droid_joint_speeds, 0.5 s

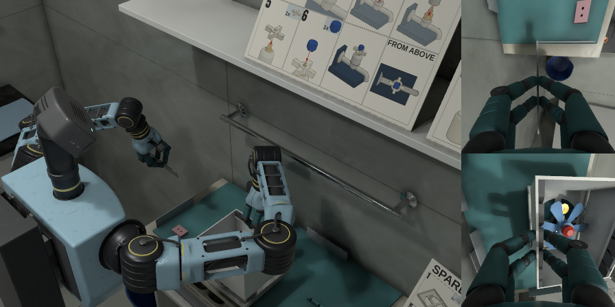R joints 85 38 -85 90 -88 96 51, 483 -159 137, -14 1 -99, -99 -3 14, 2, tips 18 -8 129, 19 10 131, -19 10 131, -19 -8 130. L joints 56 63 -49 129 68 -96 56, 447 234 180, 33 -1 -94, -94 1 -33, 0, tips 19 6 131, 19 -7 130, -19 -7 130, -19 7 130. Torso joints 682. Camera -334 -983 1264, 53 60 -60, 72 -69 -5

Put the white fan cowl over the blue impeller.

[-0.03, 0.00, -0.02, -0.01, -0.03, -0.04, -0.01, 1.00, 0.000, 0.000, 0.000, 0.000, 0.000, 0.000, 0.000, 0.000, 0.000, 0.000, 0.000, 0.000, 0.00, 0.00, 0.00, 0.00, 0.00, 0.00, 0.00, 1.00, 0.000, 0.000, 0.000, 0.000, 0.000, 0.000, 0.000, -0.002, 0.002, 0.000, 0.000, 0.000, 0.000]
